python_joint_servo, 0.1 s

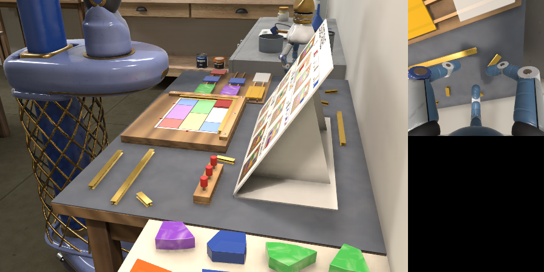R joints -15 60 6 61 -6 62 -23, 632 182 60, -2 -1 -100, 72 70 -2, 48, tips 0 -40 142, 25 14 133, -25 14 133. Torso joints 586. Base. Camera 665 -1079 435, -24 86 -45, 97 26 -2
arm.servo_j([-0.255, 1.040, 0.110, 1.058, -0.110, 1.074, -0.406])
arm.gripper.move(0.048)
arm.move_thumb(0.000, -0.040, 0.142)
arm.move_index(0.025, 0.014, 0.133)
arm.move_middle(-0.025, 0.014, 0.133)
torso.move(0.586)
base.move(0.000, 0.000, 0.000)

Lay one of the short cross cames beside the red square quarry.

arm.servo_j([-0.307, 1.194, 0.110, 0.781, -0.111, 1.184, -0.382])
arm.gripper.move(0.037)
arm.move_thumb(0.000, -0.028, 0.133)
arm.move_index(0.021, 0.012, 0.133)
arm.move_middle(-0.021, 0.012, 0.133)
